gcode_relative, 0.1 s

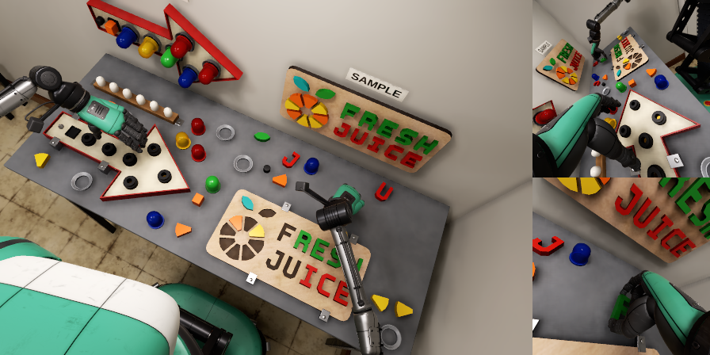R 564 -239 45, 3 0 -100, 97 -25 3, 31, tips 15 15 124, 14 78 125, 6 43 66, -10 40 59, -21 40 54. L 424 346 146, 1 -1 -100, -17 99 -1, 96, tips 15 12 123, 21 -106 124, 4 -106 125, -13 -107 122, -28 -104 102. Base. Camera 158 -150 960, 39 12 -91, 43 -90 7

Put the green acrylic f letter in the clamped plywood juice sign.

T1 G91 G1 X-16.9 Y14.0 Z2.9 A-0.1 B0.0 C2.0 S15.8
T1 M100 (thumb) -0.4 -1.4 0.5
T1 M100 (index) -0.3 1.1 0.5
T1 M100 (ring) 0.0 0.6 -1.0
T1 M100 (little) -0.2 0.6 -1.3
